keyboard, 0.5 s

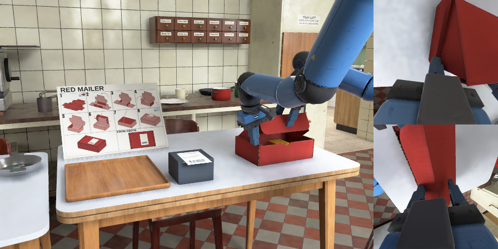R 361 247 1218, -14 93 35, -35 -38 86, 60. L 240 316 1152, 17 95 27, 89 -27 37, 0. Base. Camera 1165, 0 22 98, 100 0 0

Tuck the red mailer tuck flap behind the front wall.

R> a2 f12 w7 x1
